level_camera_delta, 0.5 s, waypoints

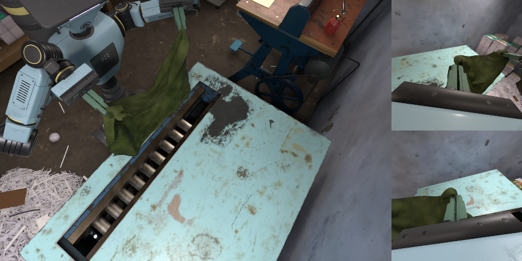R -230 521 288, 74 37 -56, -60 0 -80, 2. L -21 481 572, 23 31 -92, -97 0 -24, 2. Camera 1803, 4 91 40, 100 -5 0

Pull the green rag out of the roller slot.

R500500500500500500501 L500500500500500500501
